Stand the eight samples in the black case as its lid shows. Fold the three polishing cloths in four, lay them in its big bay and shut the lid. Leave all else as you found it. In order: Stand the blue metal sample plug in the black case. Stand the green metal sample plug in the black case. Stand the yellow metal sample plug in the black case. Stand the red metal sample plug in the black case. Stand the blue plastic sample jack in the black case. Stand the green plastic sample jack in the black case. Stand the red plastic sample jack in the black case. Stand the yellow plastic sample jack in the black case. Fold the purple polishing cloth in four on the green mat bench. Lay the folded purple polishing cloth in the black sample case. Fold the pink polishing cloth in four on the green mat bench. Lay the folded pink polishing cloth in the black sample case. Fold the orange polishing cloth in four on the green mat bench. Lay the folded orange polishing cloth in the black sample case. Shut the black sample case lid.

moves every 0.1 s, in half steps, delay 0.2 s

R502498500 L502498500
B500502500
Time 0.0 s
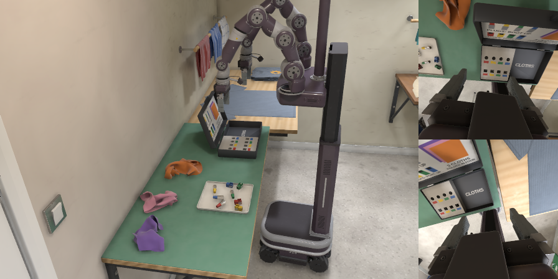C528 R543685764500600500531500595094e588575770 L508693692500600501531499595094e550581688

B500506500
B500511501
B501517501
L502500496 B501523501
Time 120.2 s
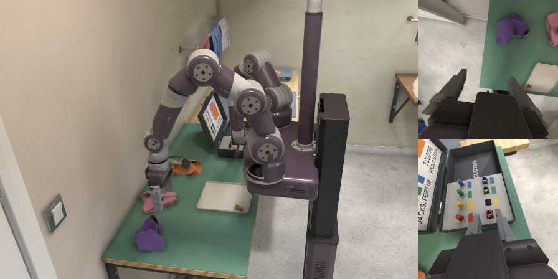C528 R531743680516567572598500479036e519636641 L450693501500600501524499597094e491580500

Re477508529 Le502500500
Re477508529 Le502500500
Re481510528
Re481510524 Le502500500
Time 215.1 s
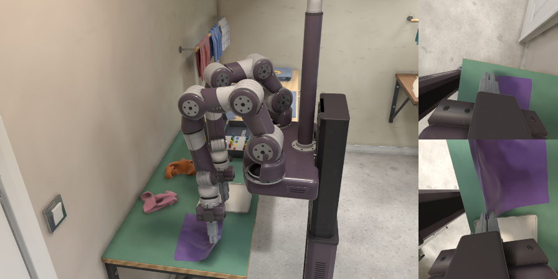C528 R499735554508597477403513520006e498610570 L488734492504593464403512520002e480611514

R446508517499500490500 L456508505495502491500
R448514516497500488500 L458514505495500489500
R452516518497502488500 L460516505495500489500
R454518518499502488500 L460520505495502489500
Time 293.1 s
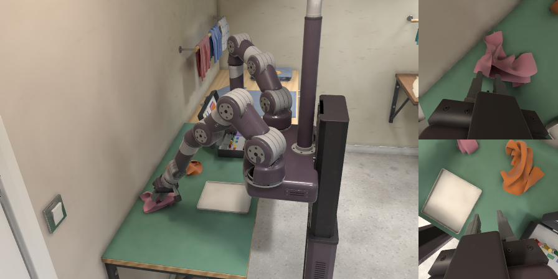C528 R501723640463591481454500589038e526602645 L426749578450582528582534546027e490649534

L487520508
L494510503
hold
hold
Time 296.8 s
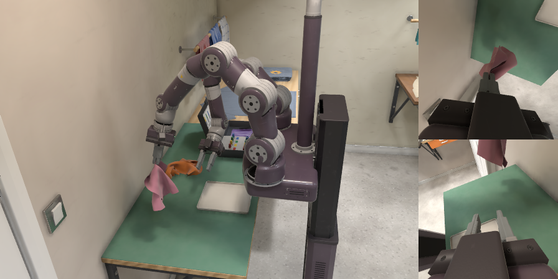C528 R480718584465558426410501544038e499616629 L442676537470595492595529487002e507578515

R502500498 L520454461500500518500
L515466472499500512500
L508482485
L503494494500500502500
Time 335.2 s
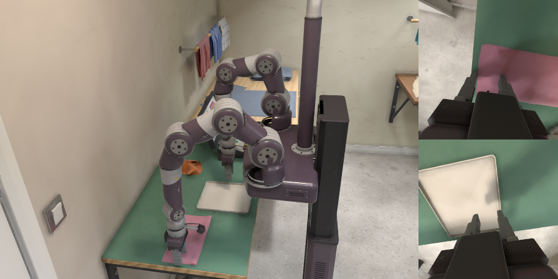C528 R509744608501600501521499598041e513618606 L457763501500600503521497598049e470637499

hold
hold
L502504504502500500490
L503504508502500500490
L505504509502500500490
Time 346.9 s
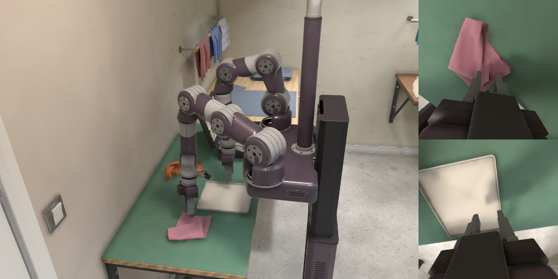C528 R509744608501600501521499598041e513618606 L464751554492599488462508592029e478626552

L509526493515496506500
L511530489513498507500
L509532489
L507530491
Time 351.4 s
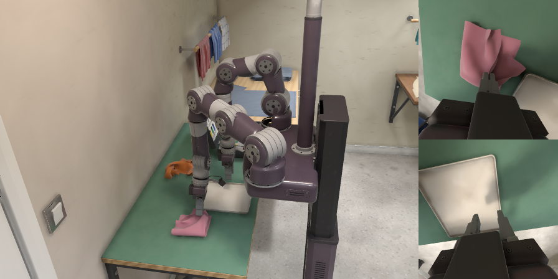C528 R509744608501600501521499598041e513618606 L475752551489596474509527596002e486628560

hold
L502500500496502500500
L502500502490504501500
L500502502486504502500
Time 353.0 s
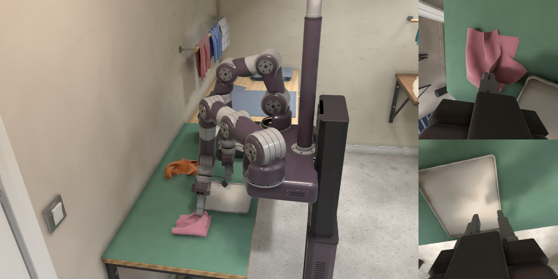C528 R509744608501600501521499598041e513618606 L475755554481579441516561577002e496644570

L502502502492502503500
L502500500496502502500
hold
hold
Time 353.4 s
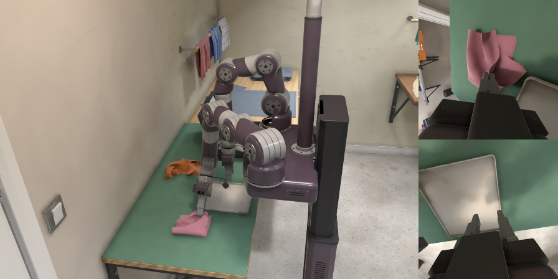C528 R509744608501600501521499598041e513618606 L476756555479575437516566573002e499648571

hold
hold
L502502498502498500500
L502506496504496500500
L502508496506494497500
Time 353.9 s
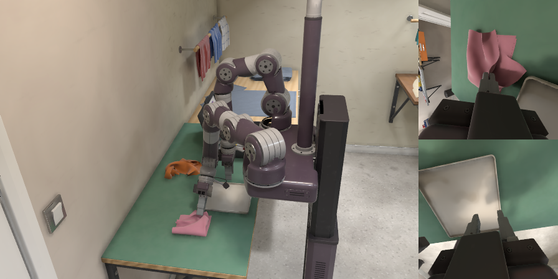C528 R509744608501600501521499598041e513618606 L476756555479575437516566573002e498648571

L504510496508494497500
L504508496508494499500
L504506496506496499500
hold
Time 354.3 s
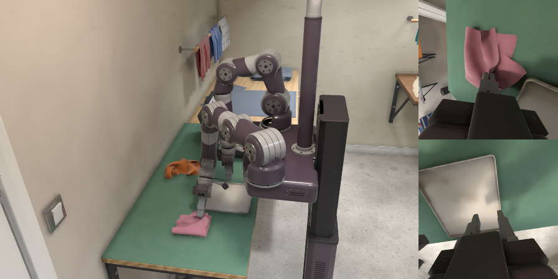C528 R509744608501600501521499598041e513618606 L476758554482578440514563577002e497648570

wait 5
L502498496
hold
hold
hold
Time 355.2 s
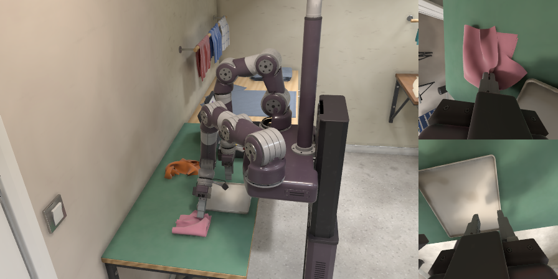C528 R509744608501600501521499598041e513618606 L476758554483579440514562578002e496648570

L500498496502500500506
L499494494502500500512
L501492492500500500500
L501494492
hold
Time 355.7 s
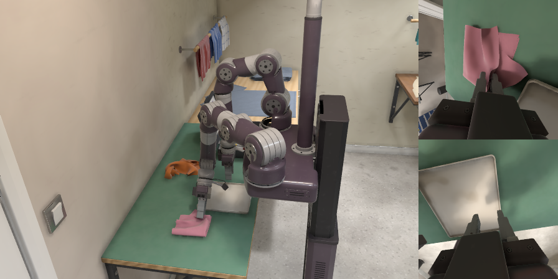C528 R509744608501600501521499598041e513618606 L476758553483579441514561578014e496647569

hold
hold
L502490504
L505480511
L504470518504500500500
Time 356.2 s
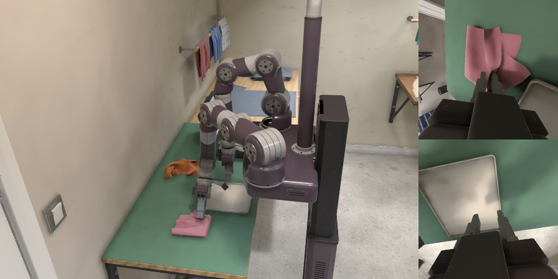C528 R509744608501600501521499598041e513618606 L476757553483579441514561578014e496646569

L502464520510500499505
L498466516518500496500
L493472511524502495505
L491476507528502495500
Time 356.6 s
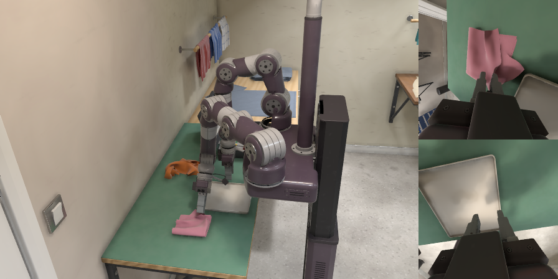C528 R509744608501600500521499598041e513618606 L476751557484583446515556582019e496638569

L489476505529502493504
L489476505529502493500
L491476505529504493500
L493480505524502495500
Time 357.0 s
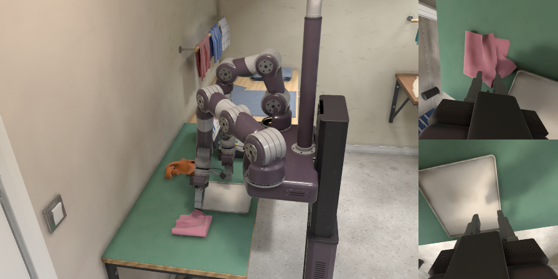C528 R509744608501600501521499598041e513618606 L474746559486592462518540590028e492626564

L494484503518502496500
hold
L500496498504500500503
hold
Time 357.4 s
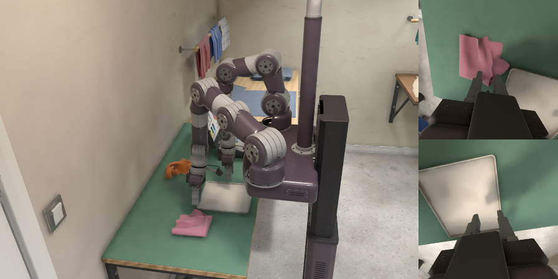C528 R509744608501600501521499598041e513618606 L472743560489597478521524595028e489620559

L502498498
hold
hold
R493498491500492500500 L497490476504500500500
R484498484500482500500 L492480451508500497500
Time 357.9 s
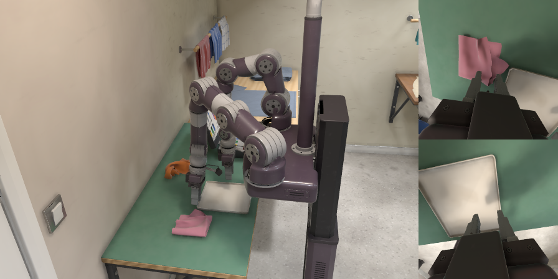C528 R509744608501600501521499598041e513618606 L472743560489597478520524595031e489620559

R475496475500472500500 L489472425510500497500
R470496469500466500497 L487468411512500497500
R468496468500464500500 L488468403512500497500
R470496469498466500500 L488470401512500497500
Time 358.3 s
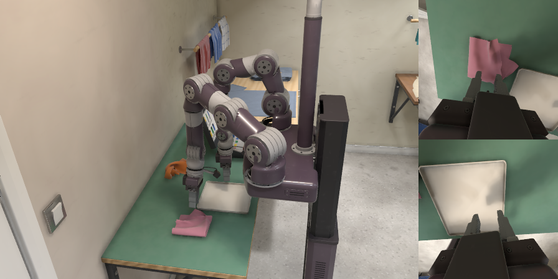C528 R504744604501600501503499600041e508617602 L469738547490598485521517596031e482613549

R468496470498466500500 L490474400510500497500e470472401
R468496470500464502500 L490478398508500499500
R468500468500464500500 L488482399508500499500
R466502468500464500496 L486484397506500499500
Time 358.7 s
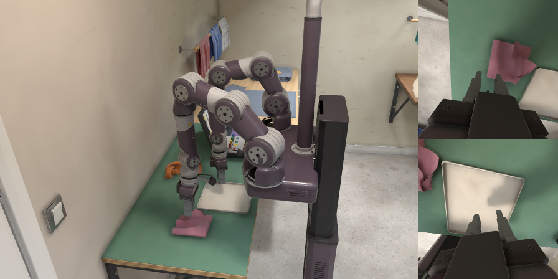C528 R498744597501600501477500597038e502617596 L466732526492599493521509597031e477606527

R466504466498466500500 L484486397504500500500
R464506466498466502500 L484486397504500500500
R464508464498464502500e472510467 L486486399504500500500
R466510464500464500500 L486488401504500500500
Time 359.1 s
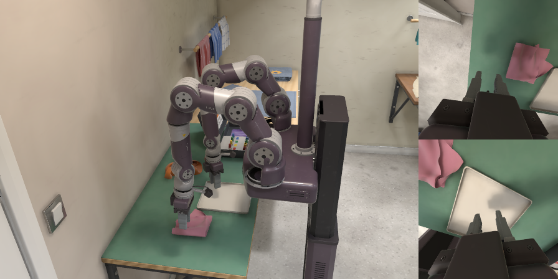C528 R490745590501600500453500588034e496619590 L463729505493600498521503598031e478603505

R463512462500464500500 L486490419502500500500
R461516460500464500497 L491494441502500500500
R461516460500466500500 L496496468
R463516462500466502500
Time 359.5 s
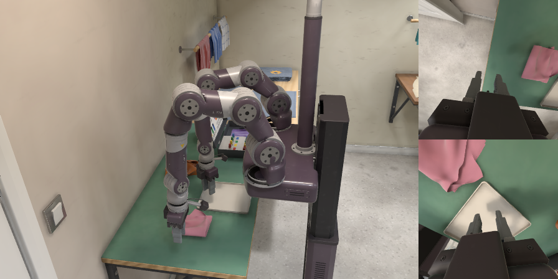C528 R482748581502600500432501573031e490622583 L460727488494600502521499598031e479602490

R468514468500470502500
R475512473500476502500
R479512474498478500500
R479518474498478500500
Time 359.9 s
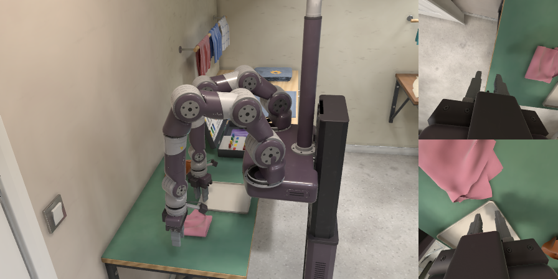C528 R475751574501600501417501557031e488626577 L460727487494600502521499598031e479602488

R481526474500478500500
R484528482500482502500
R491524491498488502500
R498516496498494502500
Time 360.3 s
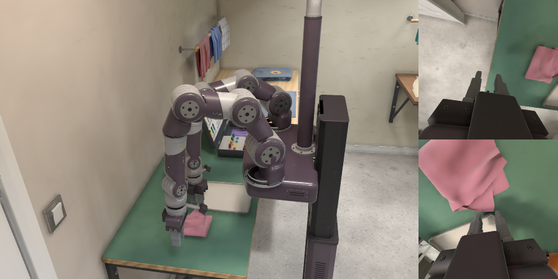C528 R471757568502600501409501542031e487632573 L460727486494600502521500598031e479602488

hold
hold
R500498502500500500500
hold
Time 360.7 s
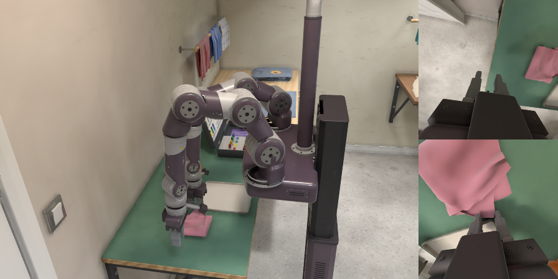C528 R470759568501600500409501541031e486634572 L460727487494600502521500598031e479602488

R502498502
hold
hold
hold
L505498505
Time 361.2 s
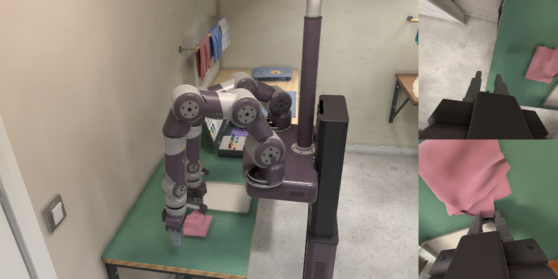C528 R470759568501600501409501541031e486634573 L460727487494600502521500598031e479602488

hold
hold
hold
R498502498
R494508499500502500500
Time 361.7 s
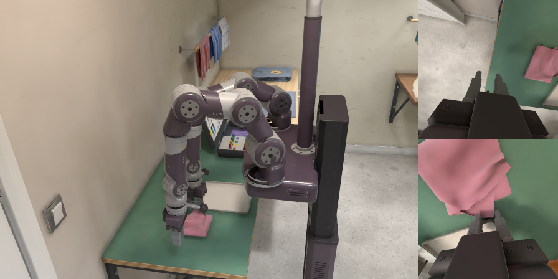C528 R470759568501600501409501541031e486634573 L460727487494600502521500598031e479602489

R494514499
R498516500500502500500
R500512500
R502508502
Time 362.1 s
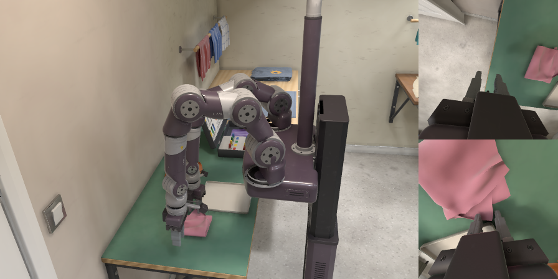C528 R469761568501600501409501542031e486637572 L460727487494600502521500598031e479602489

R502504502
hold
hold
hold
R504500500500500500494
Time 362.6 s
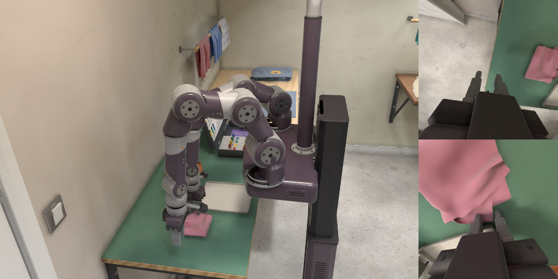C528 R469763568501600501409501542031e486638572 L460727487494600502521500598031e479602489

R506500499500500500489
R508500499
R508502499
hold
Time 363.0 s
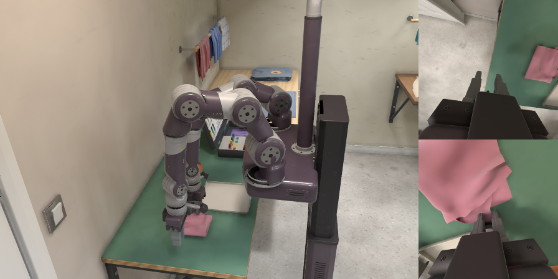C528 R469763567501600501409501542020e486638572 L460727487494600502521500598031e479602489

hold
hold
R506502499500500500494
R508502499500500500490
R508502499
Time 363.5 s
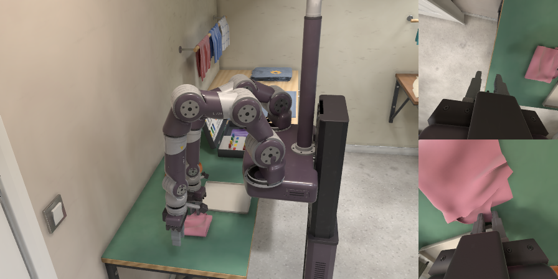C528 R470763567501600501409501542016e486638572 L460727487494600502521500598031e479602489

R510502499500500500497
R510502499
R510502501500500500495
R510502501
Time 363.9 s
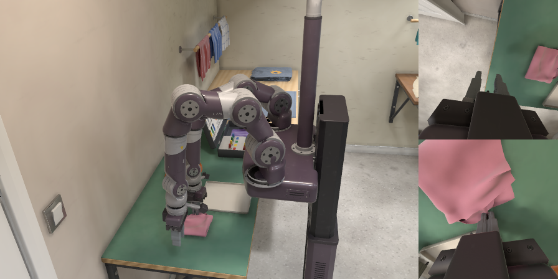C528 R470763566501600501409500542004e486638571 L460727487494600502521500598031e479602489

R510502499
hold
hold
hold
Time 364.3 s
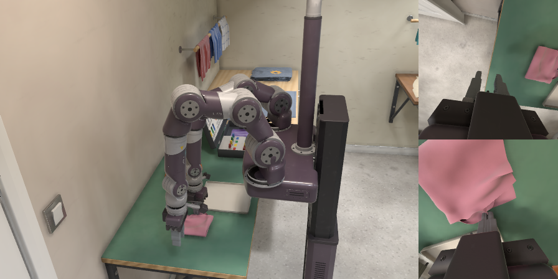C528 R471763566501600501409500542001e487638571 L460727487494600502521500598031e479602489

R502492502
R498484500500498498500
R486476498500494500500
R477474497500490500500
R476478499500492500500
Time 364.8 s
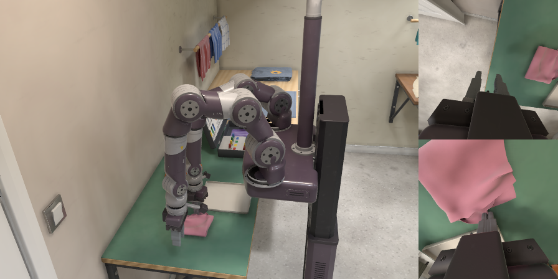C528 R471761566501600501409501541001e487636571 L460727487494600502521500598031e479602489

R482484500500494500500
R490490501
hold
hold
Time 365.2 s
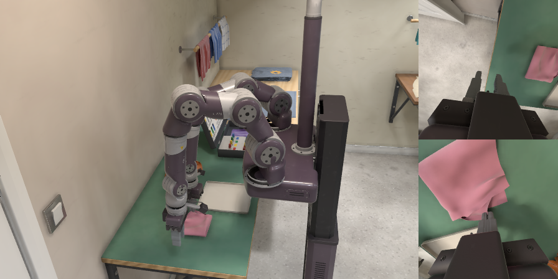C528 R466757565501600501407501536001e486633571 L460727487494600502521500598031e479602489

hold
R494500499500496500500
R485502496500494500500
R477504495500492500500
R473504493498490500500
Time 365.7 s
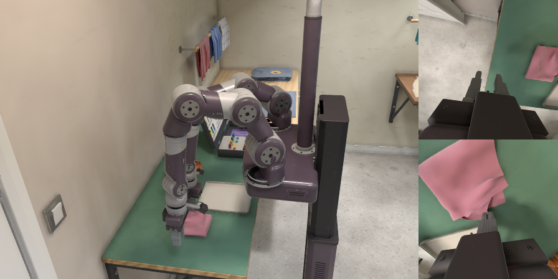C528 R465757565501600501406501534001e486634571 L460727487494600502521500598031e479602489

R473504493498488500500
R477506491500488500500
R478508488500488502500
R480508488500488502500
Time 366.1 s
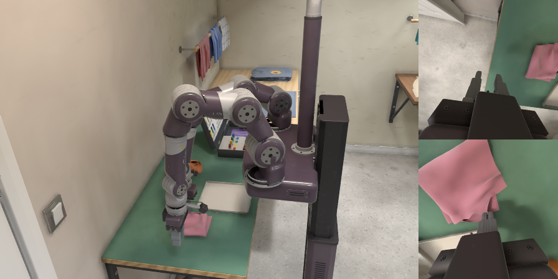C528 R459758563502600500404501527001e485638571 L460727487494600502521500598031e479602489

R487506491500490500500
R489504493500494500500
hold
R500500500498498502500
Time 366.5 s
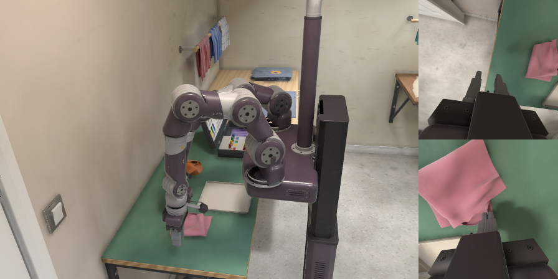C528 R455760561502600501402501520001e484641570 L460727487494600502521500598031e479602489

hold
hold
R502498500494500501500 L504504516500508502496
R502498500488500501500 L506510530501518506491
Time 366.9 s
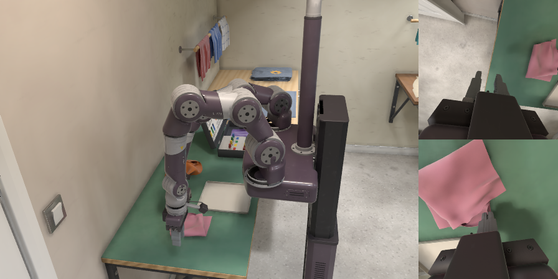C528 R454760561501600500402501519001e484641570 L460727487494600502521500598031e479602489

R504498504482500504500 L507514543503526510500
R504498504476502505500 L510516551503530512495
R504500504474500505500 L511518555505532511500
R500498502474500505500 L509520555505534511495
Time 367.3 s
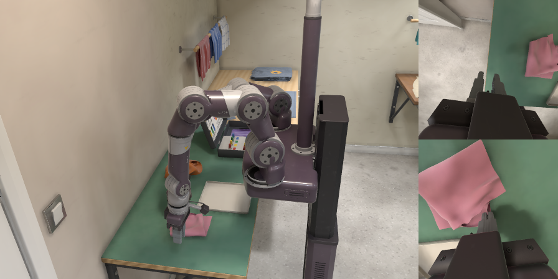C528 R455760560499600491402501519001e484640574 L460730493490599504534500594017e488607494

R500498502476500505500 L509520555507534511500
R502498500476500505500e507508521 L509520557507534511497e539534520
R502498500474500505500e496504517 L509520557509534511500e512526517
R502498500472500505500e490504521 L507520560509534511500e494520517
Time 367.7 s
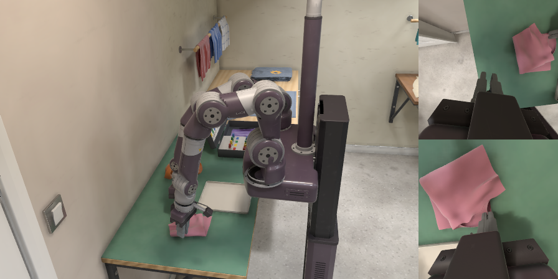C528 R455760561496596474402501519001e486642581 L462734505484598511555500583008e498614499

R500498502472500505500e490506521 L507518558509534509500e488518516
R502498502474500505500 L507518558511534509500
R502498502478500505500 L509518557511532509500e488524516
R502496500484500504500 L509518557511532509492
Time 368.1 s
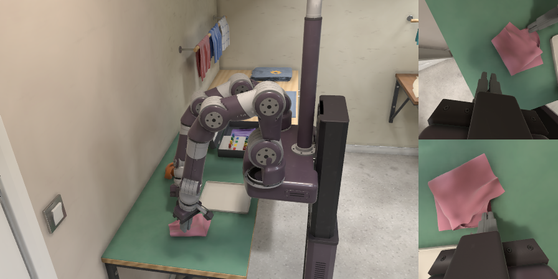C528 R454760560493590457402501519001e484644588 L463739517481596520574500567008e497619503

R502498500492500503500 L509518555513534509500
R502498500 L509518557513534507500e478526517
L509520557513534507500
L509520557513534507500e470528522
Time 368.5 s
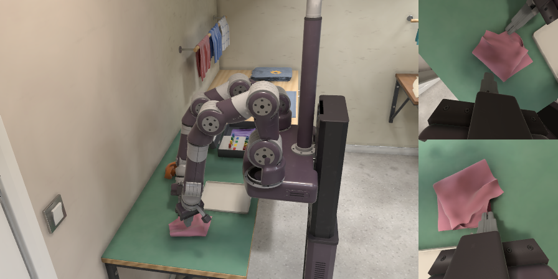C528 R454760561490585449402501519001e485646591 L464743529482593532588500548000e494624507

L509518557515532504500e466528522
L509518557515532504500
L509518555514534502500
L508518553512532503500
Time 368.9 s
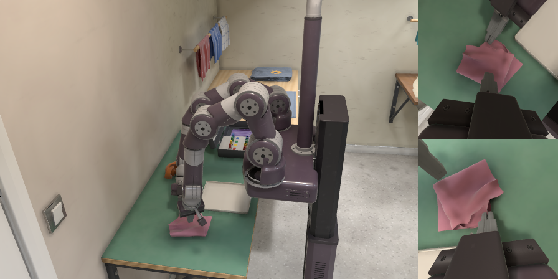C528 R454760561490585449402500519001e485646591 L465748541488589543597501526000e489630512

L508526549510526501500
L505532542508518501500
L503534528
L502532514
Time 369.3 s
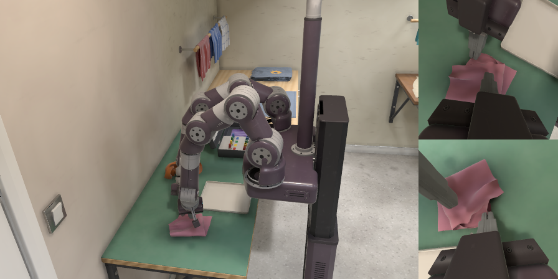C528 R454760561490585449402500519001e485646591 L467753552497585552600501505000e485638516

L501524506502500500500
L500516502
L502508500
hold
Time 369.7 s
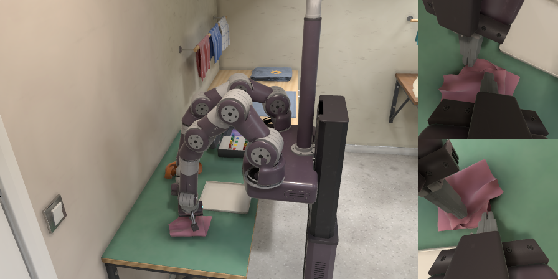C528 R454760561490585449402500519001e485646591 L466759555498584553600500503000e484644517

hold
hold
hold
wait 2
L500498498
